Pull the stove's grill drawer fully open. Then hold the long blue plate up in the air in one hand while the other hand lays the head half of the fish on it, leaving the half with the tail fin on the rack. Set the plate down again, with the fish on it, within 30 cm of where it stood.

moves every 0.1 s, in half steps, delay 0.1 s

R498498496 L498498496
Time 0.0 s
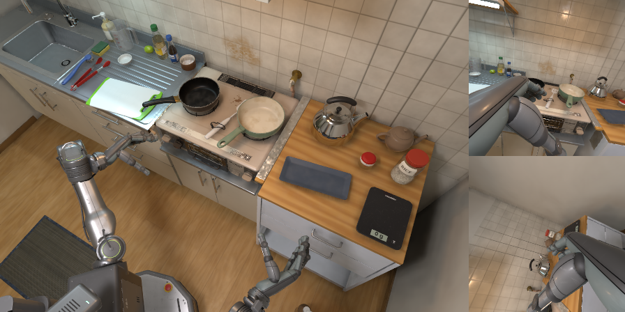C559 R524717315505486599597526499114t518487647i525624648m505625649r485625645l467623622e494800237 L408726398575566503487518402114t518513647i525376648m505376649r485375645l467377622e316749416

R498496496 L498494496e504498503
R498488496e499492503 L498486496e504490503
R499476498e499480503 L498474496e504478503
R499462498e499466503 L498462496e506466503
R499450498e499454503 L500450496e496452497
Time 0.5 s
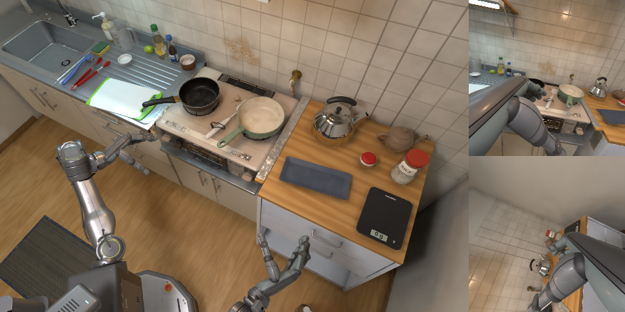C559 R524715315505486599597526499114t518487647i525624648m505625649r485625645l467623622e494797237 L408724398575566503487518402114t518513647i525376648m505376649r485375645l467377622e315746416

R498440496e501444502 L501440497e479436482
R498436496e501440502 L500434496e469428473
R498436496e501440502 L498434496e478432480
R498440496e499444503 L498438496e494440494
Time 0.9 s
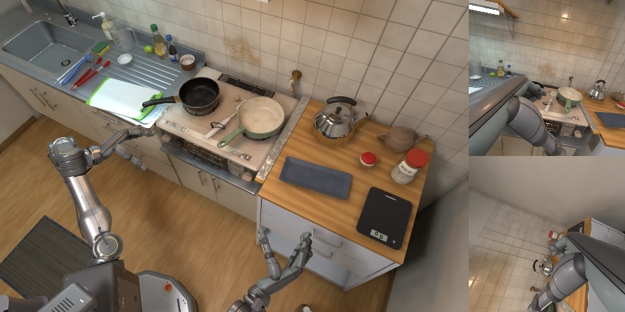C559 R524707315505486599597526499114t518487647i525624648m505625649r485625645l467623622e494789237 L408716398575567503487518402114t518513647i525376648m505376649r485375645l467377622e312737413

R499444498e499448503 L499444498e506448503
R499444498e499448503 L499444498e504448503
R498446496e499452503 L498446496e507450505
R496444497e498450501 L498444496e505448504
